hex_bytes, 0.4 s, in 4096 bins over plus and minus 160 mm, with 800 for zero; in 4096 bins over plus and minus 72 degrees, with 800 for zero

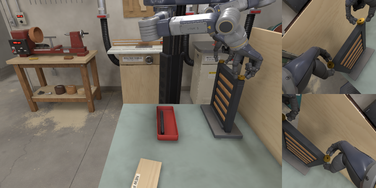R 401 265 639, 0 100 0, 99 0 10, 32, tips 15 23 125, 23 71 126, 6 70 125, -10 40 65, -22 39 60. L 416 266 861, -1 100 0, -88 -1 48, 32, tips 15 -23 124, 24 -70 125, 7 -70 125, -10 -40 66, -21 -39 60. Base. Camera 578, -1 47 88, 100 3 0

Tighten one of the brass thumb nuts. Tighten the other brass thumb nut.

8088057FD7EB7FF467A8980080080080080080080080080080080080E8008008007F87FE7FD800808470A9A800800800800800800800800800800800800800800800800800800
